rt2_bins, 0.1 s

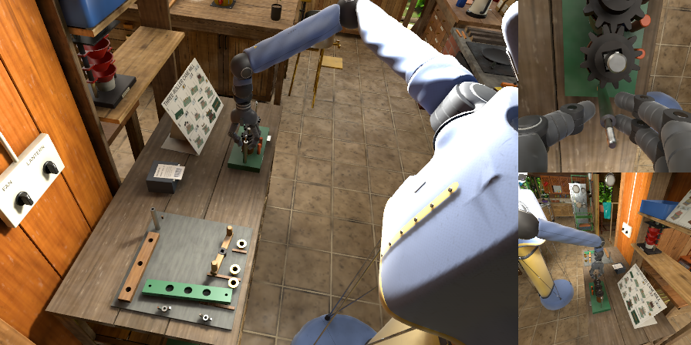R 720 -476 150, -10 4 -99, -98 -15 9, 22, tips 0 -23 176, 15 21 178, -15 22 178. Base. Camera 396 560 1116, 16 -67 -73, -95 -31 7

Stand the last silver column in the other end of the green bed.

0 129 131 143 128 128 127 218 128 128 128 128 128 128 128 128 128 128 128 128
